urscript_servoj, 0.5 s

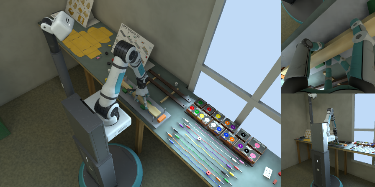R joints -11 25 133 0 22 12, 426 74 50, 0 0 -100, 100 0 0, 39, tips 0 -31 146, 90 -31 144, 12 23 146, -14 23 146, -97 -33 142. Torso joints 754. Base. Camera -333 -663 1446, 44 44 -78, 73 -68 3
servoj([-0.1988, 0.4436, 2.3184, -0.0034, 0.3791, 0.2054])
rq_move(192)
set_thumb([0.000, -0.031, 0.146])
set_index([0.090, -0.031, 0.144])
set_middle([0.012, 0.023, 0.146])
set_ring([-0.014, 0.023, 0.146])
set_little([-0.097, -0.033, 0.142])
set_torso([0.754])
set_base([0.000, 0.000, 0.0000])

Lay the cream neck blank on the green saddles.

servoj([-0.1978, 0.4438, 2.3170, 0.0000, 0.3810, 0.2041])
rq_move(149)
set_thumb([0.000, -0.041, 0.146])
set_index([0.114, -0.037, 0.129])
set_middle([0.023, 0.033, 0.146])
set_ring([-0.024, 0.033, 0.146])
set_little([-0.109, -0.035, 0.133])
set_base([0.000, 0.000, -0.0001])
